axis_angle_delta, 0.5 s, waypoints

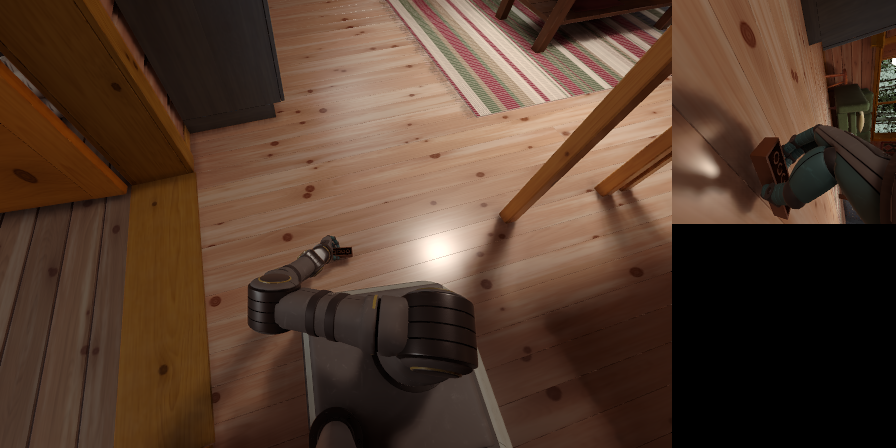R 426 89 41, -2 -50 -87, 100 -5 0, 27, tips 13 16 105, 20 56 105, 6 56 106. Base. Head -8 60. Camera 6 150 969, 49 -7 -87, -14 -99 0

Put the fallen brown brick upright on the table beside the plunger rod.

position: 0.9 -0.4 11.1; rotation: 1.00 0.00 0.03 12.3; gripper: 1.2; thumb: 0.1 1.3 -0.3; index: -0.1 -0.5 -0.1; middle: -0.1 -0.7 -0.3
